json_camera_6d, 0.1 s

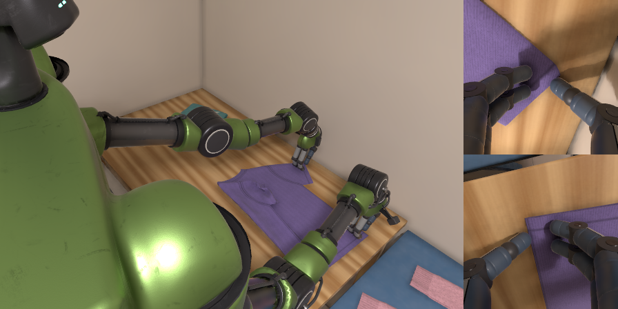R 380 219 1034, -5 78 62, -83 32 -46, 20, tips 0 -19 146, 12 18 146, -12 18 146. L 256 31 1259, -5 78 62, 71 -41 57, 19, tips 0 19 145, 12 -18 147, -12 -18 147. Base. Camera 819, 5 -78 -63
{"right": {"position": [0.380, 0.219, 1.034], "rotation": [0.563, 0.536, -0.629, -0.825, 0.322, -0.465], "gripper": 0.020, "thumb": [0.000, -0.019, 0.146], "index": [0.012, 0.018, 0.146], "middle": [-0.012, 0.018, 0.146]}, "left": {"position": [0.256, 0.031, 1.259], "rotation": [-0.699, -0.471, 0.539, 0.714, -0.411, 0.567], "gripper": 0.019, "thumb": [0.000, 0.019, 0.145], "index": [0.012, -0.018, 0.147], "middle": [-0.012, -0.018, 0.147]}, "base": [0.000, 0.000, 0.000]}

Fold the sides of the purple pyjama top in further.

{"right": {"position": [0.380, 0.220, 1.034], "rotation": [0.563, 0.536, -0.629, -0.825, 0.321, -0.465], "gripper": 0.020, "thumb": [0.000, -0.019, 0.146], "index": [0.012, 0.018, 0.147], "middle": [-0.012, 0.018, 0.147]}, "left": {"position": [0.255, 0.032, 1.258], "rotation": [-0.699, -0.471, 0.539, 0.714, -0.411, 0.566], "gripper": 0.020, "thumb": [0.000, 0.019, 0.145], "index": [0.012, -0.018, 0.147], "middle": [-0.012, -0.018, 0.147]}, "base": [0.000, 0.000, 0.000]}
